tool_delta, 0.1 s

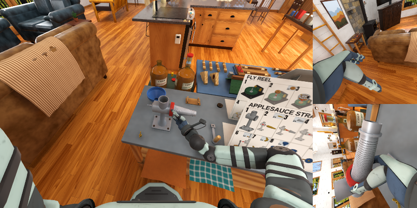R 90 512 383, -67 -41 62, 14 75 65, 74, tips 12 -5 104, 20 82 106, 6 82 105, -8 34 55. L -445 107 276, -28 87 40, 82 0 57, 81, tips 13 10 103, 18 -89 104, 3 -89 105, -11 -90 102. Base. Head 0 50. Camera 678, 0 77 64, 100 0 0

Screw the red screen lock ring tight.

R501499501482500523481t503540497i499482501m499484499r500500498 L500500499 B500500500
